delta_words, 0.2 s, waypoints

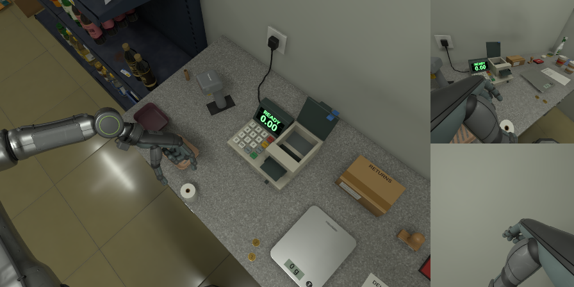R 271 242 146, -15 -14 98, 99 4 16, 114, tips 18 -13 147, 25 124 148, 5 125 149, -15 125 145, -33 123 122. L -189 796 274, 23 77 -60, -87 -11 -48, 53, tips 18 -6 148, 18 -102 149, 7 -52 89, -12 -48 79, -25 -47 71. Camera 960, -9 91 41, 99 10 0

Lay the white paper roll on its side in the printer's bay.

R tipaway 0 L left 6 down 35 near 6 tipaway 6 cw 8 tipright 3 close 5t500496500i500504500m500500500r500500500l500500500
